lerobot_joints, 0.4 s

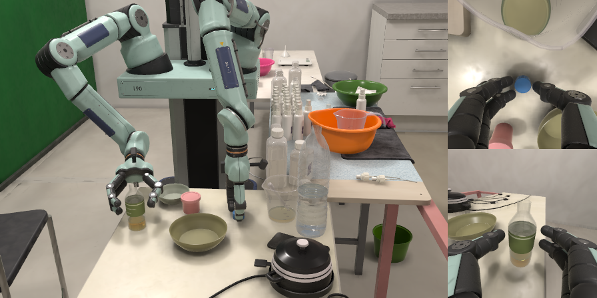R joints 20 85 15 108 8 -93 77, 691 -65 73, 94 24 -25, 25 -97 0, 69, tips 0 -46 177, 15 45 178, -15 45 178. L joints -22 74 -42 89 32 36 152, 630 220 29, 0 0 -100, 98 21 0, 34, tips 0 31 176, 15 -27 178, -15 -24 178. Torso joints 451. Camera 1835 325 737, -91 -11 -39, -11 99 -3
{"right_j1.pos": 20.0, "right_j2.pos": 85.2, "right_j3.pos": 15.3, "right_j4.pos": 108.4, "right_j5.pos": 7.7, "right_j6.pos": -92.7, "right_j7.pos": 77.2, "right_grip.pos": 45, "right_thumb_x.pos": 0.0, "right_thumb_y.pos": -45.8, "right_thumb_z.pos": 176.8, "right_index_x.pos": 15.2, "right_index_y.pos": 45.4, "right_index_z.pos": 178.2, "right_middle_x.pos": -15.2, "right_middle_y.pos": 45.3, "right_middle_z.pos": 178.2, "left_j1.pos": -21.6, "left_j2.pos": 74.2, "left_j3.pos": -41.6, "left_j4.pos": 88.9, "left_j5.pos": 31.8, "left_j6.pos": 36.3, "left_j7.pos": 152.4, "left_grip.pos": 23, "left_thumb_x.pos": 0.0, "left_thumb_y.pos": 31.5, "left_thumb_z.pos": 175.7, "left_index_x.pos": 15.2, "left_index_y.pos": -26.5, "left_index_z.pos": 178.2, "left_middle_x.pos": -15.2, "left_middle_y.pos": -24.2, "left_middle_z.pos": 177.6, "t1.pos": 451.0}

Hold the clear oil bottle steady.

{"right_j1.pos": 19.8, "right_j2.pos": 85.2, "right_j3.pos": 15.3, "right_j4.pos": 108.0, "right_j5.pos": 7.8, "right_j6.pos": -92.1, "right_j7.pos": 77.2, "right_grip.pos": 35, "right_thumb_x.pos": 0.0, "right_thumb_y.pos": -37.7, "right_thumb_z.pos": 176.8, "right_index_x.pos": 15.2, "right_index_y.pos": 37.6, "right_index_z.pos": 178.3, "right_middle_x.pos": -15.2, "right_middle_y.pos": 37.4, "right_middle_z.pos": 178.2, "left_j1.pos": -24.1, "left_j2.pos": 68.6, "left_j3.pos": -41.1, "left_j4.pos": 95.2, "left_j5.pos": 29.3, "left_j6.pos": 34.7, "left_j7.pos": 146.8, "left_grip.pos": 39, "left_thumb_x.pos": 0.0, "left_thumb_y.pos": 43.1, "left_thumb_z.pos": 175.9, "left_index_x.pos": 15.2, "left_index_y.pos": -39.5, "left_index_z.pos": 178.2, "left_middle_x.pos": -15.2, "left_middle_y.pos": -40.2, "left_middle_z.pos": 177.6, "t1.pos": 451.0}
